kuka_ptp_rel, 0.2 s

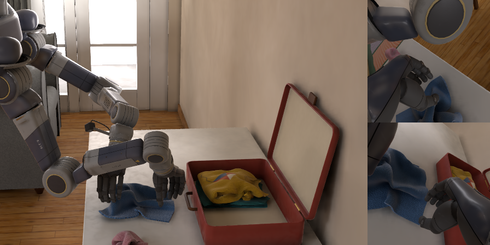R joints 19 32 5 80 36 -107 -77, 498 -256 65, 0 0 -100, 41 91 0, 34, tips 15 22 124, 21 72 125, 4 72 125, -12 72 122, -27 74 110. L joints -11 59 -75 69 79 -62 -40, 339 -217 65, -1 0 -100, 35 94 0, 35, tips 15 -22 124, 21 -71 125, 4 -72 125, -12 -72 122, -28 -74 109. Torso joints 550. Base. Camera 349 -1740 858, 13 93 -35, 99 -13 2

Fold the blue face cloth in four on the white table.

R: PTP_REL {A1 -0.11, A2 0.32, A3 -0.49, A4 -1.47, A5 0.05, A6 0.24, A7 -1.53}
R: GRIP(34.2)
L: PTP_REL {A1 -2.22, A2 0.24, A3 0.98, A4 -3.51, A5 2.14, A6 -0.59, A7 -4.80}
L: GRIP(34.3)
